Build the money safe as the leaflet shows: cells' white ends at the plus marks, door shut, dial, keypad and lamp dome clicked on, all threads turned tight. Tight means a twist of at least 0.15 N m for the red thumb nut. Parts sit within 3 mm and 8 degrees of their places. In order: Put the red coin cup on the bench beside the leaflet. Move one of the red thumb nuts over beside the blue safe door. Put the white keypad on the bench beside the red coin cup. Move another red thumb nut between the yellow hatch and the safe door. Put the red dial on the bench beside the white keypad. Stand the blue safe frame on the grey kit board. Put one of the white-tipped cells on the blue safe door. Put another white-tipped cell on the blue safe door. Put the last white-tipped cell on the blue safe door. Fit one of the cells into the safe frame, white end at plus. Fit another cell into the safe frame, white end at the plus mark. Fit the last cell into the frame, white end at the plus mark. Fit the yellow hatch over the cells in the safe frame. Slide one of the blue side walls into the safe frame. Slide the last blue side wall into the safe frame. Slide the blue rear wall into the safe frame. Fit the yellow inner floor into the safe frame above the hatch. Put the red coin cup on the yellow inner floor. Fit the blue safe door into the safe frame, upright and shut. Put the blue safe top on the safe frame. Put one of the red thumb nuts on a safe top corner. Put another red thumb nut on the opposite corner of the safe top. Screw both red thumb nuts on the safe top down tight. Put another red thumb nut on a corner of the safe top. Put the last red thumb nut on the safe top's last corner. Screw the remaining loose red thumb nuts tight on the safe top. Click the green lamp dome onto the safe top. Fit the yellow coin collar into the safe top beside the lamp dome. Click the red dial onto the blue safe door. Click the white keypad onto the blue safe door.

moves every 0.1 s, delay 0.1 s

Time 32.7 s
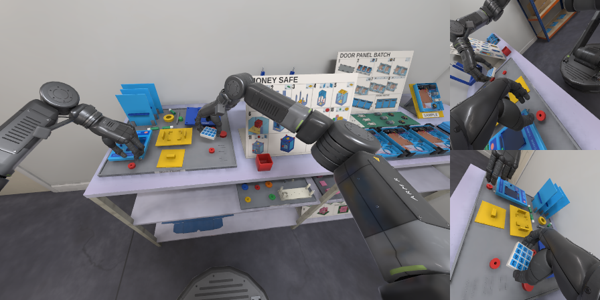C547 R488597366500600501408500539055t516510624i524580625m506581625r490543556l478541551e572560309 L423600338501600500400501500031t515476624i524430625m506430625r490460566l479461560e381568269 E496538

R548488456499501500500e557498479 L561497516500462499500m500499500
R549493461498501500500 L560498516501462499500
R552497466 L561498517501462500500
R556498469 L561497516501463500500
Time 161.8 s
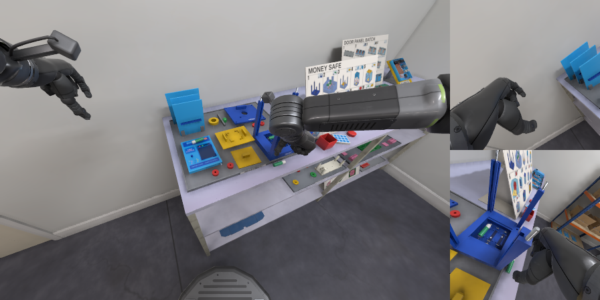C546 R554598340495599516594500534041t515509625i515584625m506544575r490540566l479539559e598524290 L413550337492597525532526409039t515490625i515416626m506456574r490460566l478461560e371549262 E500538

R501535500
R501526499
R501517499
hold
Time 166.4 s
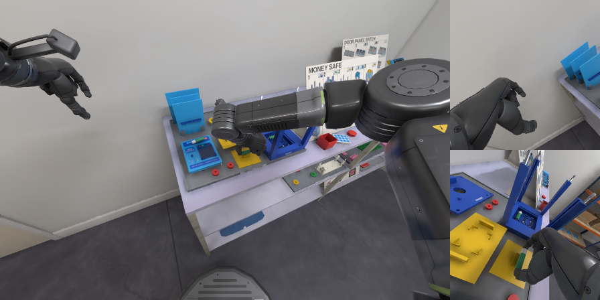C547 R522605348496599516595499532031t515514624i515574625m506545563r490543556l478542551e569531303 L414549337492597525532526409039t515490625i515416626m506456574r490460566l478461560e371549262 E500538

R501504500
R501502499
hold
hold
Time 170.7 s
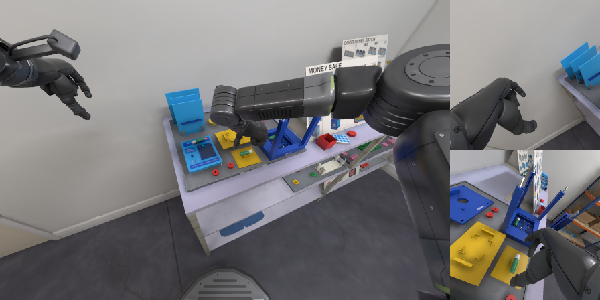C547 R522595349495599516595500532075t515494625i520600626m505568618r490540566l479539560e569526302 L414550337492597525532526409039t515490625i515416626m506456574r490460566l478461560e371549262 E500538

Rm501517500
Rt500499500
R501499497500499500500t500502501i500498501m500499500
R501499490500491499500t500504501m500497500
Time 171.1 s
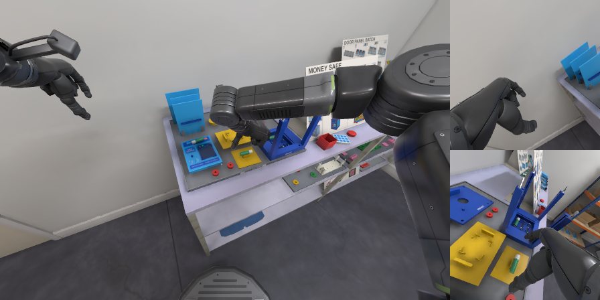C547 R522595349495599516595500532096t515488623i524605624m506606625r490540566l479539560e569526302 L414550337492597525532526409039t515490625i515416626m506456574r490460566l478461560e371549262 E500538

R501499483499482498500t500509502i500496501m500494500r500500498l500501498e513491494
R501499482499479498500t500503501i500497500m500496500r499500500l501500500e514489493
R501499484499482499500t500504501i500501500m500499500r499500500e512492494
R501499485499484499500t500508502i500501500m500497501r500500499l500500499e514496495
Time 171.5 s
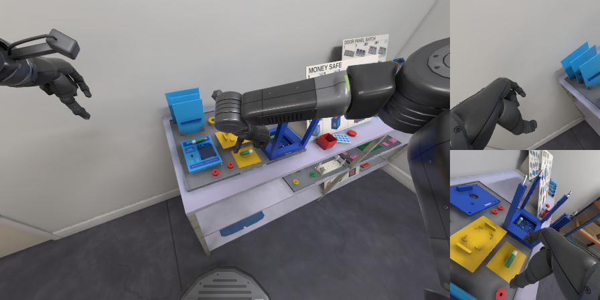C547 R522595344494599514586498552090t515494625i523597627m506601625r490540565l479539559e574523300 L414549337492597525532526409039t515490625i515416626m506456574r490460566l478461560e371549262 E500538

R501500485499484498500t500503500i500502499m500495500r501500500l500500501e513496495
R501499485499482498500i500494499l500500501
R500499485499481498500t500500498i500493499m500496499r500500501
R501498487499481498500t500500499i500493499m500495500
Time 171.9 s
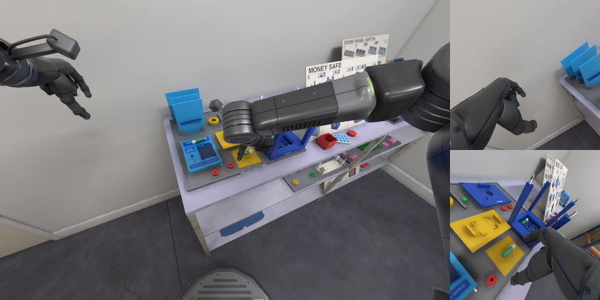C547 R522595339494599511574497567083t515499625i523597626m506597625r490540565l479539560e578521298 L414549337492597525532526409039t515490625i515416626m506456574r490460566l478461560e371549262 E500538

R501499489499481498500t500504499m500495500
R501499493499481498500t500504500i500496500m500495500
R500499495499481498500t500507500i500495500m500495500
R501499498499481498500i500495500m500495500
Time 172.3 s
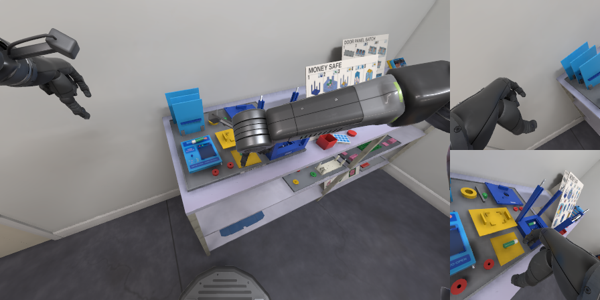C547 R522595334494599508554496584074t515502624i523590625m506591625r490540566l479539560e584521296 L414549337492597525532526409039t515490625i515416626m506456574r490460566l478461560e371549262 E500538

R501499501499482499500t500505500i500495500m500495500e515499493
R501499504499481499500t500504500i500495500m500495500
R501498506499481498500t500507500i500495500m500495500
R501499509499481498500t500504500i500495500m500495500
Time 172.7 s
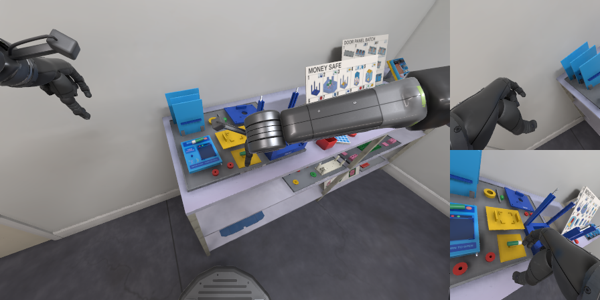C546 R522595335494600505531497595061t515508624i523583625m506585625r490540566l479539560e590521293 L414549337492597525532526409039t515490625i515416626m506456574r490460566l478461560e371549262 E500538

R500499512500481498500t500506500i500495500m500495500
R500499514500482499500i500495500m500495500
R501499514500482499500t500506500i500495500m500495500e508503496
R501499514499484499500i500495500m500495500
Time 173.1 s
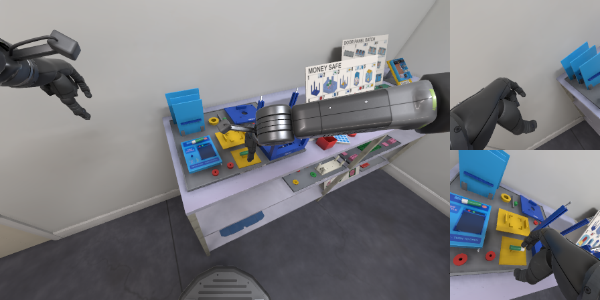C547 R521595339497600503505497600049t515514624i523577625m506578625r490540566l479539560e595523291 L413550337492597525532526409039t515490625i515416626m506456574r490460566l478461560e371549262 E500538

R501499513499485498500t500506500i500495500m500495500
R500498511500486499500i500495500m500495500
R500499510500487499500t500504500i500495500m500495500
R501504511500487499500t500504500m500495500
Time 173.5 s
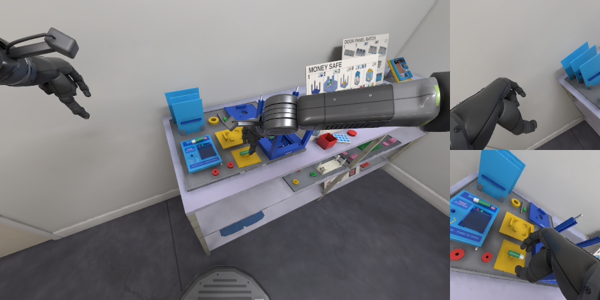C547 R521595344499600501484499599036t515520624i523570625m506572625r490540566l479539560e597524290 L413549337492597525532526409039t515490625i515416626m506456574r490460566l478461560e371549262 E500538

R501509512499487499500t500504500
R501509508499490499500t500501500i500499500m500499500
R501505503t500506499i500497499m500497499r500500499l500500499
Rt500502500i500499500m500499500r500500501
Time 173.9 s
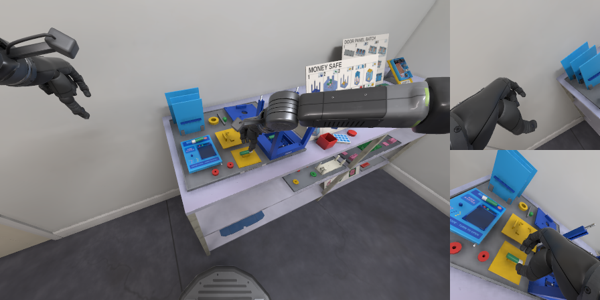C547 R521597349500600500468500595028t515524625i523567625m506567625r490540566l479539560e598527291 L413549337492597525532526409039t515490625i515416626m506456574r490460566l478461560e371549262 E500538

Rt500507499i500498500m500497500r500500499
Rt500499500i500502500m500501500r500500501
Rm500502500
hold
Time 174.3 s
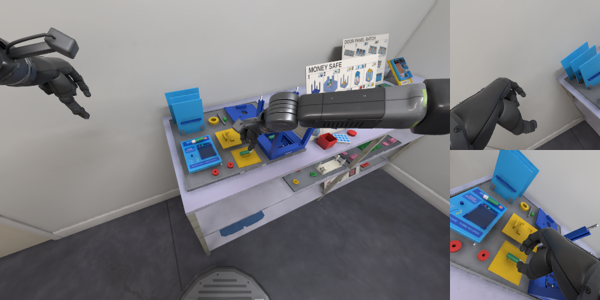C547 R521598349500600500467500594023t515528624i523566625m506566625r490540566l478539559e598527291 L413549337492597525532526409039t515490625i515416626m506456574r490460566l478461560e371549262 E500538

R500506499
R500518500e496509505
R500524500e496510506
R500522500501500501500
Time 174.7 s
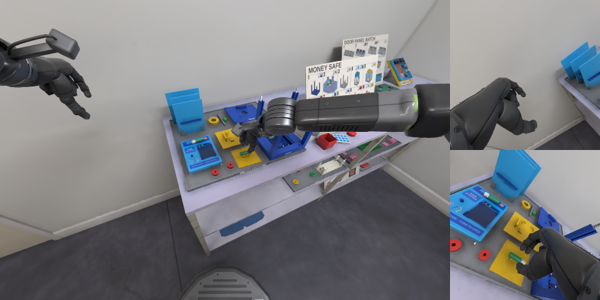C546 R521603349500600500467500594027t515526624i523567625m506568625r490540566l478539559e597529292 L413550337492597525532526409039t515490625i515416626m506456574r490460566l478461560e371549262 E500538

R500514499
hold
hold
hold
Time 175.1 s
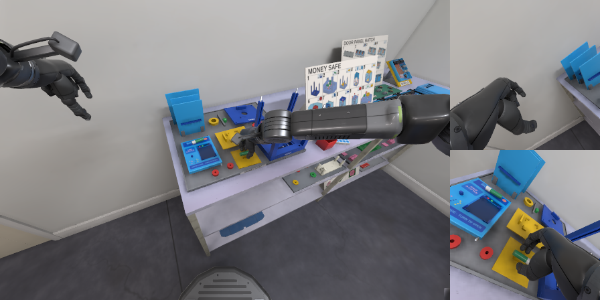C546 R521608350499600500467499594027t515526624i523567625m506568625r490540566l478539559e597533294 L413550337492597525532526409039t515490625i515416626m506456574r490460566l478461560e371549262 E500538

Rt500502500i500499500m500498500
R501499499t500504500i500497500m500496500
Rm500496500
Rt500504500i500497500m500496500
Rt500503500i500497500m500496500
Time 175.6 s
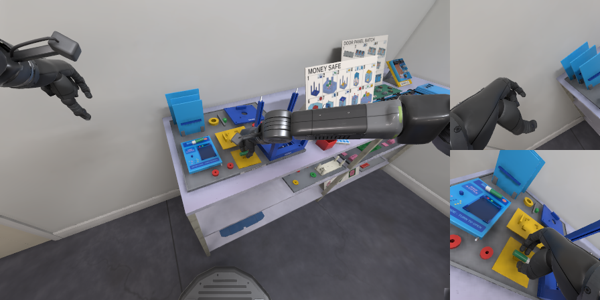C546 R521608350499600500467499595020t515530624i523565625m506564625r490540566l478539559e597533294 L413550337492597525532526409039t515490625i515416626m506456574r490460566l478461560e371549262 E500538

Rt500503500i500497500m500496500
Rt500503500i500496500m500496500
Rt500503500m500496500
Rt499501500i500496500m500498500
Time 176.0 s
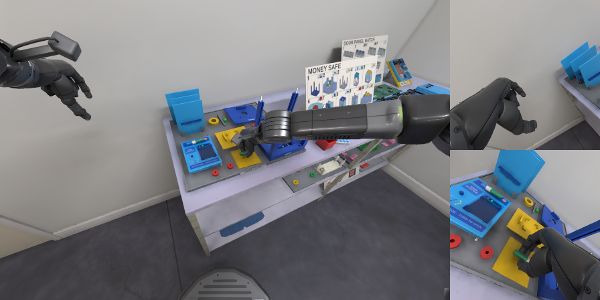C546 R521608350499600500467499595013t516533624i523561625m506560625r490540566l478539559e597533294 L413550337492597525532526409039t515490625i515416626m506456574r490460566l478461560e371549262 E500538

Rt499499500i500496500m500501500
Rt500503499i500500499m500498499r500500499
Rt501509497i500499499m500496498r500500498l501500499
Rt501511497m500495498r500500497l501500497
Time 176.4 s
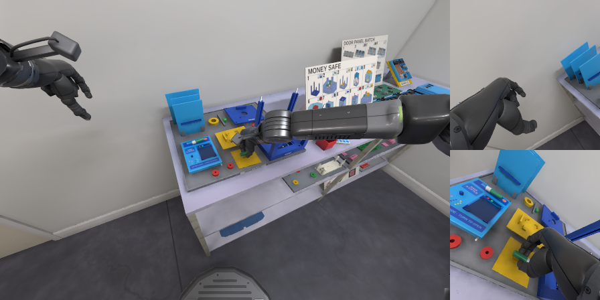C546 R521608350499600500467499595012t515532624i523559625m506559625r490540566l478539559e597533294 L413550337492597525532526409039t515490625i515416626m506456574r490460566l478461560e371549262 E500538

Ri499497499r500500497
Rt501508498i499496499r500500497l501500497
R501496499r500500497
R501492499r500500497l500501498
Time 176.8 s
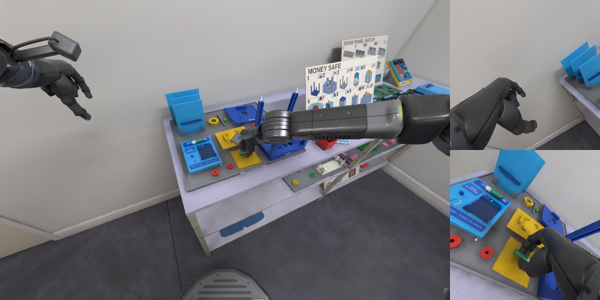C546 R521608349499600500467500595010t516534624i523560625m507559625r490540562l479539555e597532294 L413550337492597525532526409039t515490625i515416626m506456574r490460566l478461560e371549262 E500538

R501488499r500500497l500500498
R501486499
R501489499r500501497l500501498
R501493499
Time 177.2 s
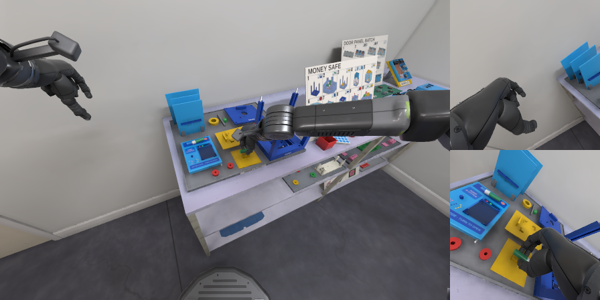C546 R521604349499600500467499595010t516534624i523560625m507559625r490540559l479540553e598530293 L413550337492597525532526409039t515490625i515416626m506456574r490460566l478461560e371549262 E500538

hold
hold
Rr499501499l500501499
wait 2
R507502486509492499500r500502499
R514505473518483499500
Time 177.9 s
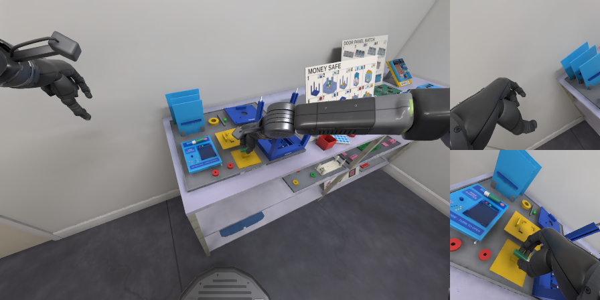C546 R521603349499600500467499595010t516534624i523560625m507559625r490541557l478542551e598530293 L413550337492597525532526409039t515490625i515416626m506456574r490460566l478461560e371549262 E500538

R519507463524477499500
R520507463525477499500
R520507468523480500500
R521506475521485502500
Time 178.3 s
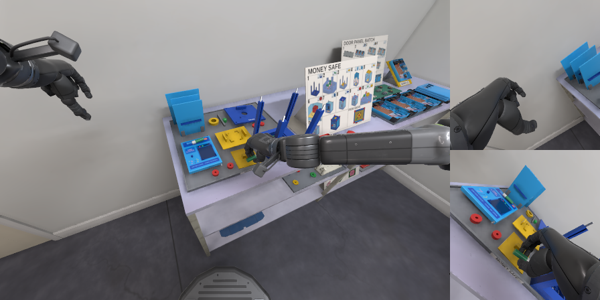C546 R527606339498596528444476579010t516534624i523560625m507559625r490543556l478542551e613538283 L414550337492597525532526409039t515490625i515416626m506456574r490460566l478461560e371549262 E500538

R525505482519490505500
R529504489516496508500e533532452
R534503497514502511500e526529453
R536502504511507514500
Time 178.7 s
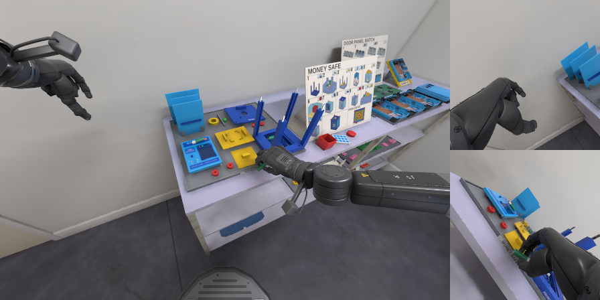C546 R536607332487585550436454562010t516534624i523560625m507559625r490543556l478542551e628552266 L413550337492597525532526409039t515490625i515416626m506456574r490460566l478461560e371549262 E500538

R538500509508511515500
R538499512505513515500
R534496513499513511500
R530493514492511507500
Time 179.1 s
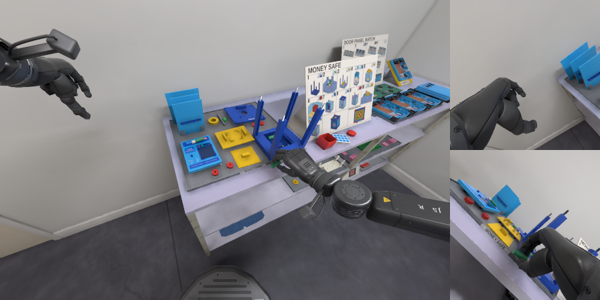C546 R550607335479576562454436562010t516534624i523560625m507559625r490543556l478542551e634560251 L413549337492597525532526409039t515490625i515416626m506456574r490460566l478461560e371549262 E500538

R523490513486508502500
R516490510484506498500
R509489508482503495500e497476511
R507489507481502494500e495471515
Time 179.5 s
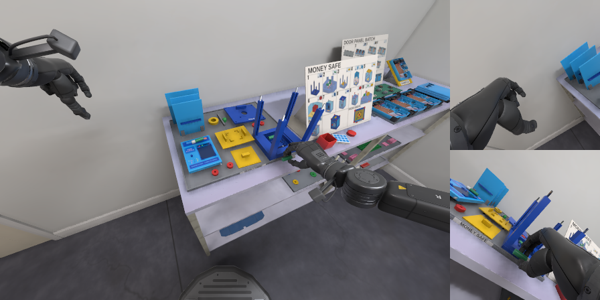C546 R560605340482583552466445576010t516534624i523560625m507559625r490543556l478542551e635556248 L413549337491597525532526409039t515490625i515416626m506456574r490460566l478461560e371549262 E500538

R506489507479501493500e492466519 Le500497499
R504490505478500492500e489464523
R503490506476499491500e485464526 Le500502501
R503488507474499490500e481469530
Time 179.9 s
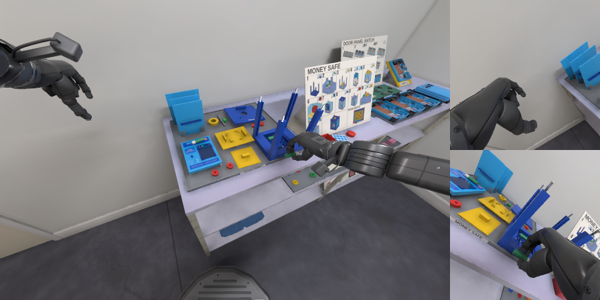C546 R563603343491595528463470588010t516534624i523560625m507559625r490543556l478542551e632545255 L413550338491597524532526409039t515490625i515416626m506456574r490460566l478461560e370549262 E500538

R503489507471499489500e476475536
R501487507469498489500e471476539
R501488506468498489500e465479543
R500490505473498490500e465484539
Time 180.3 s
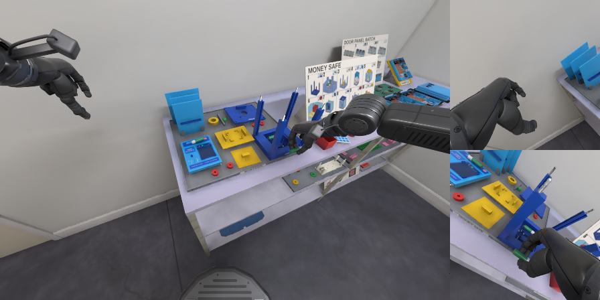C546 R565598344505600492461510591010t516534624i523560625m507559625r490543556l478542551e623533268 L413549337491597525532526409039t515490625i515416626m506456574r490460566l478461560e371549262 E500538

R500491504479499492500
R500494502486499495500
R501497500493500497500
hold
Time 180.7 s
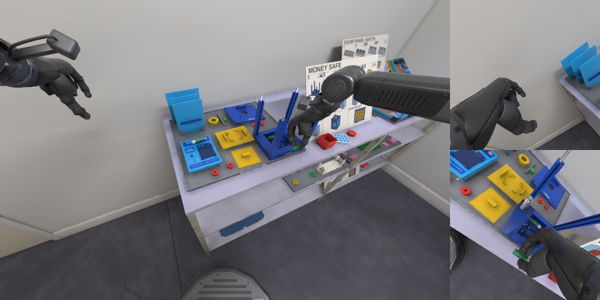C547 R565595345516591462462541583010t516534624i523560625m507559625r490543556l478542551e612528280 L413549337491597525532526409039t515490625i515416626m506456574r490460566l478461560e371549261 E500538

hold
R500499500500500500500
hold
hold
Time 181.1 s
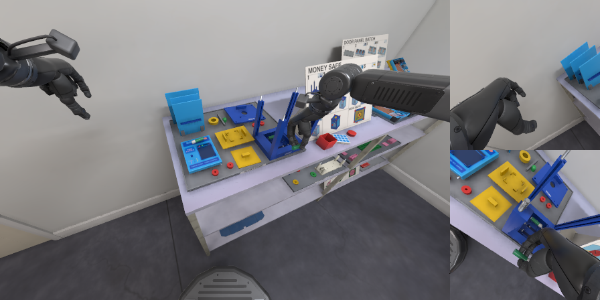C547 R565595345517590460462543582010t516534624i523560625m507559625r490543556l478542551e611528281 L413549337491597525532526409039t515490625i515416626m506456574r490460566l478461560e371549262 E500538

hold
hold
R495504514499500501500
R490509529499500503500
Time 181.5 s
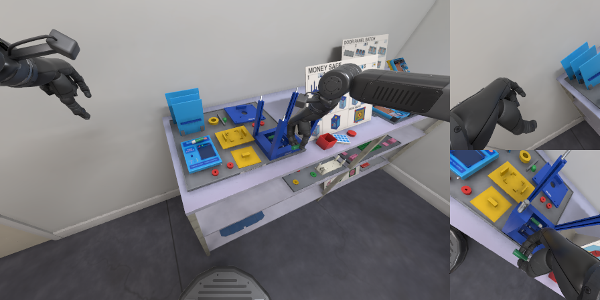C547 R565595345517590460462543582010t516534624i523560625m507559625r490543556l478542551e611528281 L413549337491597525532526409039t515490625i515416626m506456574r490460566l478461560e371549262 E500538

R487514537498499504500
R488516535498499505500
R490519528498500506500t500507498
R493521520498500507500e481519517
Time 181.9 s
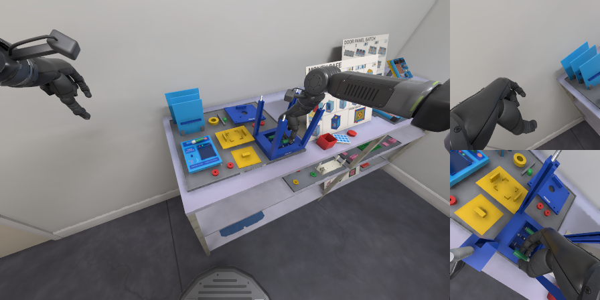C547 R560601359512589457459544580010t516534624i523560625m507559625r490543556l478542551e602534291 L413550337491597524532526409039t515490625i515416626m506456574r490460566l478461560e371549261 E500538

R497519510499500505500
R499515503
R501510499500500501500
R501506498
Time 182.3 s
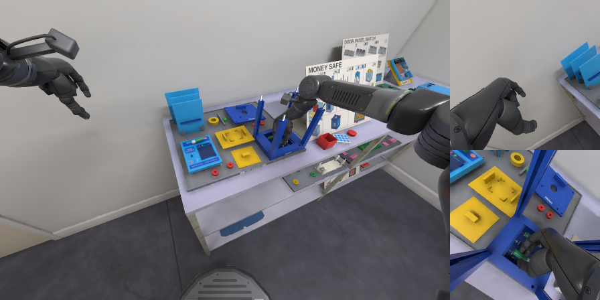C547 R558608363507589455456543579010t516534624i523560625m507559625r490543556l478542551e597539295 L413549337491597525532526409039t515490625i515416626m506456574r490460566l478461560e371549261 E500538

R502502499
hold
R503500500
R504499500501500499500
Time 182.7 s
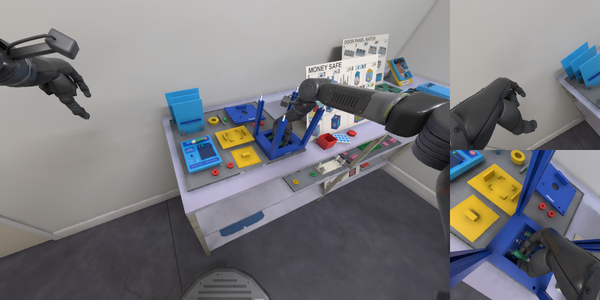C547 R559609363507589455456543579010t516534624i523560625m507559625r490543556l478542551e597541295 L413549337491597525532526409039t515490625i515416626m506456574r490460566l478461560e371549261 E500538

R503500500502500496500
R500500499503500494500
R499500498503500492500
R499500498503500493500
